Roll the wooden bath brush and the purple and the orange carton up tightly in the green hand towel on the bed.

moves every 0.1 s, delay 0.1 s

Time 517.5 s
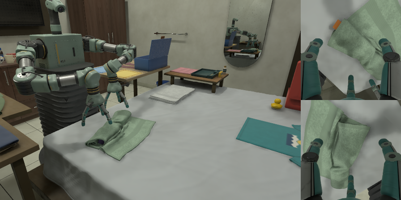C522 R430622478509599495415510551142t500418647i571541646m428541647e357565460 L445622530509599495585489449142t500582647i572459646m429459647e461547598

R499513506499492499500 L497514500501480501500
R500515507499491498500 L497516499501477501500
R500515507499491498500 L497516500501477502500
R500515508499491498500 L497517500500477502500
R500517507499492499500 L497519500500479502500
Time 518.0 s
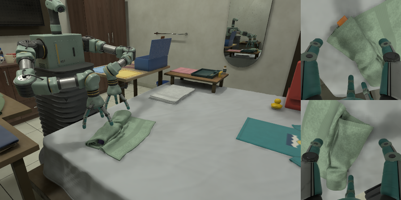C522 R430626479511599495411512544142t500418647i571541646m428541647e356568461 L445627530508600498595491469142t500582647i572459646m429459647e460552597

R500521506499493499500 L497522500500482501500
R500528504 L499528500500487500500
R501534502 L500534501
R501538501500499499500 L501539501500497500500
R501538501t500505500i496498500m504498500 L502539501t500495500i496502501m504502500
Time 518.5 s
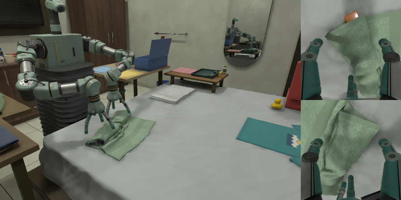C522 R430635481512599495408513536142t500418647i571541646m428541647e355574463 L444636529507600500599493490142t500582647i572459646m429459647e457560596

R502529500t500512500i489494500m511494500 L503529501500502499500t500488500i489506501m511506500
R503516500499501498500i490494500 L504516501499504497500i489506500
R504505500t500509499i490494499m509495499 L505505501499506496500t500491499i491505499m509505499
R504500499499502497500t500506500i490494500m509494500 L505500501499507496500t500494499i491505499m509505499
R504499499499502497500t500506500i490494500m510494500 L506499501499508496500t500494500i490507500m510506500
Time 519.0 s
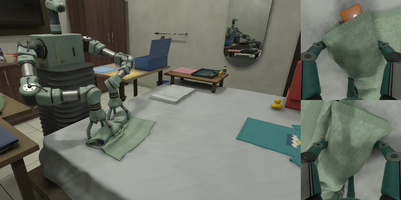C522 R431646481514599495408515536124t500430647i560535647m438536647e355580466 L445646529509600499599491488125t500570647i561464647m439465647e455566595

R504499498t500506500i489493500m511493500 L506499501499508496500t500494500i489507500m511506500
R504499498498502498500t500506500i490494500m511493500 L506498501499508495500t500493500i489508500m511507500
R504498499499502498500t500507500i489494500m511493501 L506498501499508496500t500493500i489508500m511507500
Rt500507500i489494500m511493501 Lt500492500i489508500m511507500
R502498500t500508500i490494500m511493500 Lt500492500i489508500m511506500
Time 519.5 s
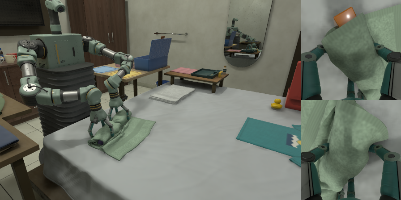C522 R433646480516598493409518538099t500439647i545526646m449530646e355581466 L447646529514599497597486479099t500561646i548470646m453473646e456565596

R501499500499500499500t500508500i490494500m510493500 Lt500491500i490508500m511506500
Rt500508500i490494500m510493500 L500499501500501499500t500491500i490508500m510506500
R500499500t500508500i490494500m510493500 L500499501t500491500i490508500m510506500
Rt500511500i490494500m510493500 Lt500488500i491508500m510506500
Rt500512500i495497500m499499500 L500499500t500488500i491508500m509506500
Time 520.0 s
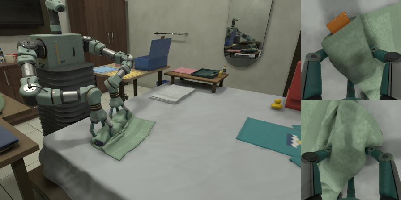C522 R433646480518598493410519538074t500451647i533519647m459525647e355581467 L448646530515599497596485476072t500549646i537477647m467480647e456565596

Rt500512500i495497500 Lt500488500i490508500m504503500
Rt500501499i497498499m502497499 Li500502500m504503500
Rt500503498i492494497m509493498 Lt500496499i495505498m506504498
Rt500507498i487491496m514490498 Lt500492498i490508496m511507496
Rt500510498i486491495m515490497 Lt500489497i486510495m514509495
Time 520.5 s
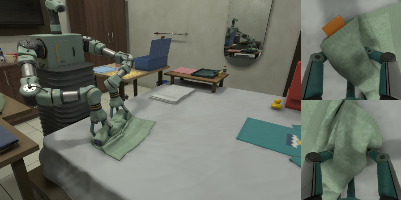C522 R433646480517598493409519538065t500458646i528518647m460525647e355581467 L448646529515599497596484476058t500541647i532479647m473483647e456564596

hold
Rt500509499i489492496m511492498 Li491508497
hold
Rt500510498
R500498500i490491496m510493498 Lt500489498
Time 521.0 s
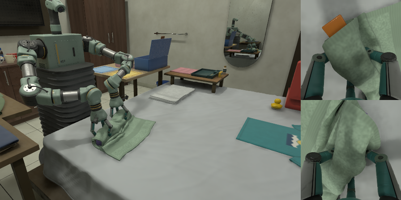C522 R433646480517598493409519538055t500461646i523516646m467521646e355581467 L448646529515599496596484476047t500540646i524483645m479486645e456565596

Rt500510498
hold
R500498500t500510498i490491496 Li494507498
hold
hold
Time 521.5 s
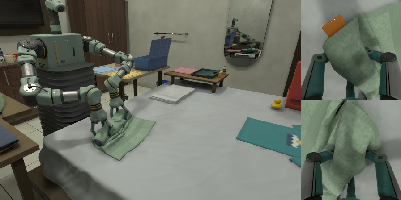C522 R433646480518598493409519538053t500461646i522516646m469520646e355581467 L448646529515599496596484476047t500540646i524483645m479486645e456565596

Lm508507497
R495498503501501503500 L497498503501501503500
R484496509504503508500m509493498 L490497508502505508500
R475495515507504514500 L484495512504508514500
R468494519509505519500t500511498i490491496 L480494515506510519500
R467493519510505521500 L479493516507511521500
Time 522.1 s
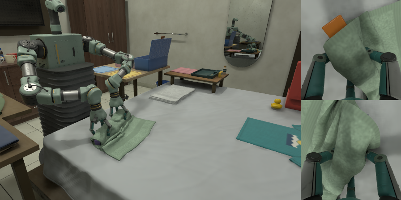C522 R430645482512599495409513540051t500461646i521516646m470518646e356580466 L446646531509600498596490472045t500540646i522484645m481486645e457564597

R469492518510505522500i490491496 L480492515508511522500t500488498
R471492517511505522500 L481491514509510522500
R473492516511505522500t500511498 L483492513509510522500i496506498m507506497
R474492515512505522500i491490496 L484492512510509522500
R476492514512504522500t500512498 L485492511510509522500
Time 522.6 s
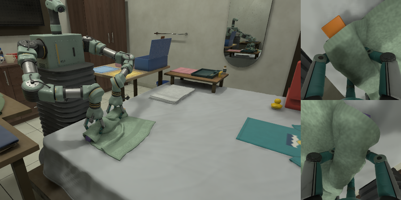C522 R418643489485598508413483546049t500461647i520516646m471517646e360575466 L438644536483598509590519461042t500539647i521484644m482488645e457564597

R477493514513504522500i491490496m508495498 L486492510511508522500t500488497
R478493513513503522500m508495497 L486493509511508522500
R478494512513503522500t500512497i491490496 L487493508512506522500
R479494511513502523500 L487494507512504522500i496506499
R480494511513501523500 L487494507512502522500
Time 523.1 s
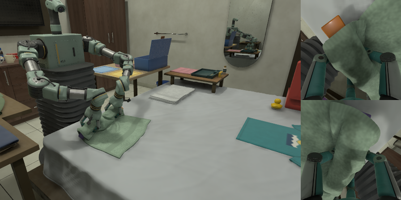C522 R409641494459588525424452544047t500462647i519516646m472516646e366572468 L433641540458587525576549457040t500539647i520485644m483489644e454564591

R480495510513500522500 L487495507512501522500
R483495509511500519500 L489495506510500519500
R488496506508500513500 L493495504507500513500
L496496502t500488498
Lm506505498
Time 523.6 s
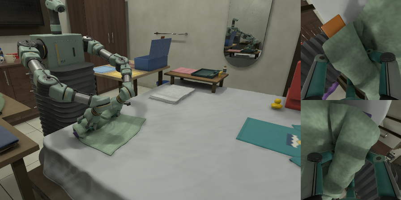C522 R402639498438569538441427536046t500462647i518515646m472515645e373572474 L428640542438569538559573465039t500539647i519485644m483489644e448567582

hold
Lt500487497i497506498
Lm506505497
R500499500498500497500i494491497m506497499 L501499501498500497500t500488497i498505499m505504498
R502499498494500491500t500507499i502496499m502500500 L504499499495500491500t500493498i504501501m497499500
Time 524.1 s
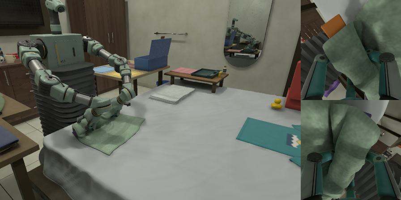C522 R401639498436567539443425534046t500462647i518515646m472515645e373572474 L428639542436567539557575466038t500538647i518486644m484489645e446568580

R506499496491500486500t500499500i513503501m495504501 L509500497491500485500t500498499i512497502m487493502
R510499494488500481500t500492500i521507501m488508501 L512499494489500481500t500508499i521492502m477488502
R513499492488500479500t500491500i521507500m487508501 L515499492487500479500t500509500i522492502m477489501
R516499491487500479500t500492499i518507499m489506500 L516498490487500479500t500508500i518493501m480491500
R519498489488500479500t500497500i512504499m493504500 L518498488487500480500t500503500i511496500m493497500
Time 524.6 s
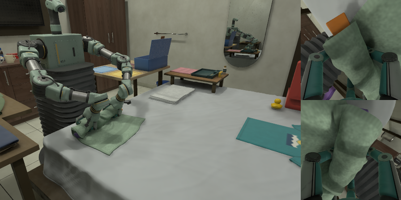C522 R404640496448580531432439541070t500456647i535521647m463522647e368571469 L431640541449580532568560459069t500545647i535479647m465479647e451565586

R523497487488500481500t500494500i513506499m490505500 L522497486488500481500t500507500i511495499m495497500
R526496486489500482500i510504499m491504500 L525496485488500483500t500505500i507496499
R527496485490500483500t500496500i507503499m492502499 L527495484489500484500t500503500
R524496486492500486500t500499500i502500500 L524496486491500486500i501499500
R516497491494500490500i497498501m499498500 Li500501500
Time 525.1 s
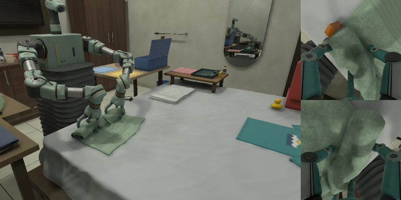C522 R413639491470593518420464548097t500448647i553529645m450530646e363571466 L440640535470593519580536452091t500553647i549471646m456474647e455560590

R508497495i493497501m502498500 L509498495i498503500m498501500
Ri493497501m503497501 Li497504500
Rm504497501 Li496505500m498502500
Rm504497501 Li496505501
Rm504498500 Li496505501
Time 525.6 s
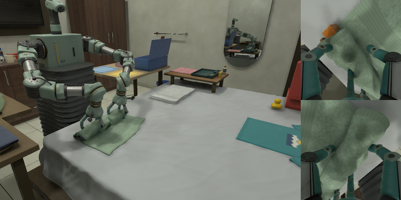C522 R417639488478597513417474550092t500448647i547526646m451527646e362571466 L445639532478596514583526450092t500552647i549471646m455473646e456559591

Rt500499500i497499500 Li496505501m499502500
Rt500510499i485492498m515492498
R499500501t500519497i475486495m524487496 Li496504500m500502500
Rt500516498i480489496m520489497
Rt500512498i489493498m511493498 Li497504500
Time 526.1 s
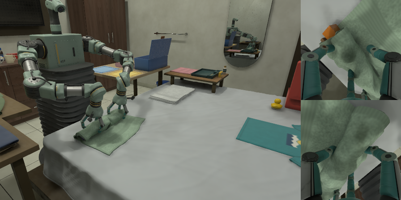C522 R417639488478597513417474550067t500455646i534520645m464521645e362571466 L445639532478596514583526450090t500552647i546474647m454473646e456559590

Rt500509499i496496500m504496500 Lm501503501
Rt500507500i499497501m501498501
Rt500505500i501498501m499498501
Rm499498501 Lm502502500
Ri502498501 L499500501t500504500i501500501m498500500
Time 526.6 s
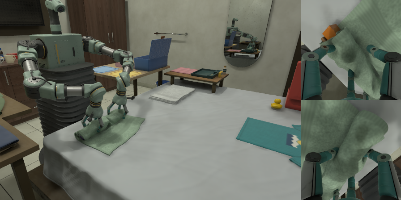C522 R417639488478597513417474550054t500461646i526518645m472519646e362572466 L445639532478596514583526450089t500552647i545475646m454474647e456559590

R502496500499500498500t500500501i506500501m495500500 L501497500498500498500t500506500i504498501m496499500
R503492499498500496500t500490501i515505502m487505501 L502493499497500496500i505498501m495498500
R504481498496500493500t500483500i522509501m480509501 L503483500495500493500i505498500m495498499
R502471499494500490500t500484499i520509500m481509500 L501472501494500490500i505499500
R496462501492500487500t500489499m485508499 L496463503492500487500
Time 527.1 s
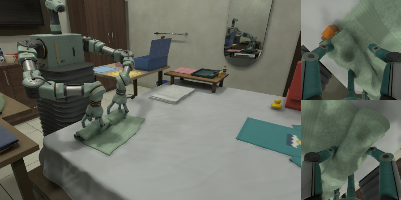C522 R418638488480597512417477550076t500451647i539523647m461523647e361571465 L445638531481597512583523449098t500558647i548472647m450472647e456557592

R489459504490500484500t500496499i505503499m492504499 L488459505490500484500i501499500m500499500
R478463506489500481500t500499500i501501500m499501500 L479462508489500482500i499499499m501500500
R471468508488500480500 L471469511488500481500
R473479507491500485500m502499500 L474479510490500485500m501500500
hold
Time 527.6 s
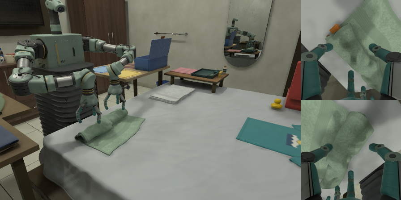C522 R415625488501600499414501552102t500441646i550529647m448530647e351565457 L442625533501600500585499448101t500558647i550471647m449471646e461548598

R492494503498500496500 L492494504
hold
hold
hold
R504515498501500502500t500497500i503502500m497502500e503515506 L492514501501494501500t500503500i503498500m498499500
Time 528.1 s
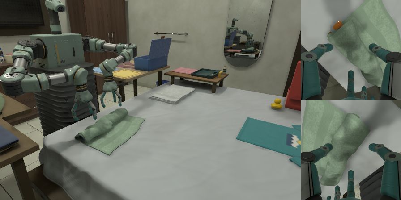C522 R411622489509599495415511551101t500441647i550529647m450529646e346564455 L438622534509599494585490449100t500558647i550471646m449471646e461546599

R508530495501500503500t500488500i511506500m490506500 L487530501502489502500t500512500i510494500m490494500
R510544494502500503500t500481500i517510500m483510500 L486544501502488503500t500517500i517490500m483490500
R509547495501500502500t500480500i517510500m483510500 L490548500502491502500t500518500i518490500m482490500
R506546497t500487500 L495546500t500512500
R503542499t500503501i495497500m505497500 L499543500500498500500t500501501i495503500m506503500
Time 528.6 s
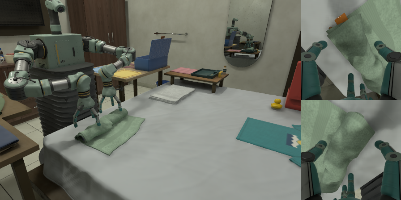C522 R413632487506600497415507552137t500423647i566538647m434538647e347571458 L435632534507600497590493457136t500575647i566462647m434462647e459554597

R503530499499500499500t500520500i490494500m511494500 L502531501499500499500t500480500i489506500m511506500
R504517498499500498500t500516500m510494500 L504517502498501498500t500483500
R505506498498500497500t500510498i492495499m509495499 L505506502498502498500t500490498i491505499m509505499
R505501497498500497500i491495500m509494500 L505501503498503497500t500499499i490506500m510506500
R505498498498500497500t500502500i490495500m510494500 L505499503499503497500t500499499i490506500m511506500
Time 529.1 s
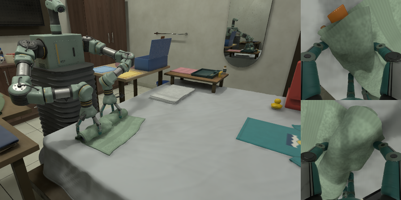C522 R415644486507600496415508551117t500436647i559534647m442534647e346578461 L435644534508600497590491458116t500563647i558466647m442466647e457562597

R506497497498500497500t500504500i490494500m510494500 L505498502498504497500t500497500i489506500m511506500
R506497497498500497500t500507500i490494500m510494500 L506498502498503497500t500494500i489506500m511506500
R506498497498500497500t500508500i490494500m510494500 L506498502498503497500t500492500i490506500m511506500
Rt500508500i490494500m510494500 Lt500491500i490507500m511506500
Rt500508500i490494500m510494500 Lt500491500i490507500m510506500
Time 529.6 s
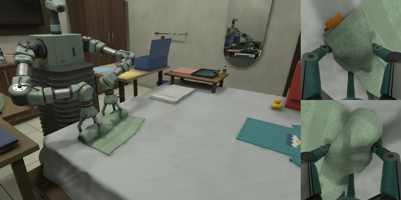C522 R417643485511599493415513551091t500443647i545526647m456526647e346579461 L437644535511599494588487455090t500558647i544474647m457475646e458561598

Rt500508500i490494500m510494500 L501498501500501499500t500491500i490507500m510506500
Rt500508500i490494500m510493500 Lt500490500i490507500m510506500
Rt500512500i489494500m510493500 Lt500502500i491508500m510506500
Rt500512500i489494500m510493500 Lt500497500i498505499m503502499
Rt500512500i495496500m505496500 Lt500492500i495507498m507504498
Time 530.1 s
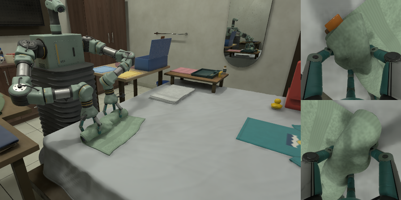C522 R418643485512599493415514551066t500454647i533520647m467520647e346579461 L438643535512599494588486454071t500552647i534476647m468481647e458561598

Rt500499499i494495499m506496499 Lt500486499i491508497m510506496
Rt500503499i496495498m504496498 Li490509497
Rt500508498i491492497m509494497 Lt500488498m510507496
Rt500513498i488491496m512492496 Lt500488498i492509497m509507497
Ri488491495m513491495 Lt500488499
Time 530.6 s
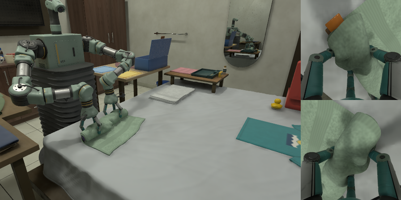C522 R418643485512599493415514551057t500456647i528518647m472518647e346579461 L438643535513599494587486454063t500550647i529478646m472482646e458560598

Rt500512498m511492496 Lt500488499
Ri492492496 Li494509498m509507497
hold
R497498502502500503500 L498499502502501503500
R492496505505500509500 L495497504505501509500
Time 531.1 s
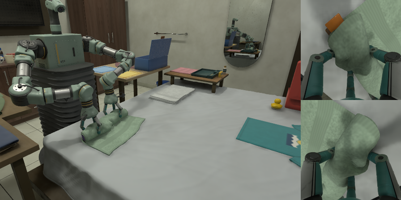C522 R418644485512599493415514551049t500458647i521517645m476516646e346579461 L438643535513599494587486454061t500550646i527479645m473482646e458561598

R487494507509500515500 L492495505509501516500
R483493510512500520500m508493497 L489493507511501521500t500487499
R481492511513500522500 L488492507512502523500
R482491511514500523500 L487492507513502524500m508507498
R482491511514500523500t500512498 L487492507513502524500t500487499i496506499
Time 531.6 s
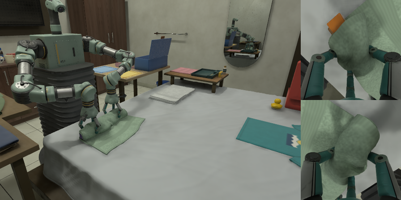C522 R413643487494600504415493552047t500458647i520517645m478515645e351576461 L436642536495600504588506452057t500549646i524482645m475483645e458560598

R484492511514500523500 L487493507513502525500i496505499m508507498
R484492511514500523500 L488493506513502524500t500488499i496504499m508508497
R484493511514499523500 L489493506513502524500t500488498i496504498
R485493511514499523500 L489494505514502524500t500488498i495505498m507507497
R485494511514499523500 L490494505514501524500t500488498m506507497
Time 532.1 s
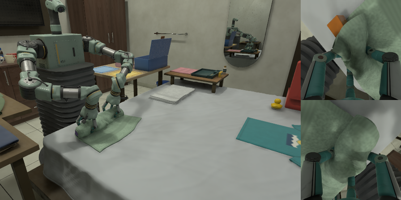C522 R406640491466592521422460548047t500458647i519517645m478515645e359571464 L431640539466592521579540454048t500544647i522485645m480485645e456561593

R486494510514500524500t500513497 L491495504514501524500m506507497
R486495510514500524500 L491495504514500523500t500489498
R489495509513500520500 L492495503511500520500t500489498i496505498m506507497
R492496506509500513500 L494496502t500490499i495504499m506506498
L496497501504500507500t500493499i495504499m505504499
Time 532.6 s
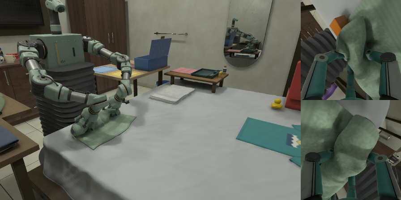C522 R400638495441572536439431538047t500457647i519517645m479515645e369570470 L427638541441572536562569463035t500536645i519488643m484490643e449565582

Lt500493499
Ri496492498 Lt500493499i495504499m504503499
Lt500493499m504503499
Lt500493499i495504499m504503499
Rt500514497i495492497m507493496 Lt500492498i494504497m506504498
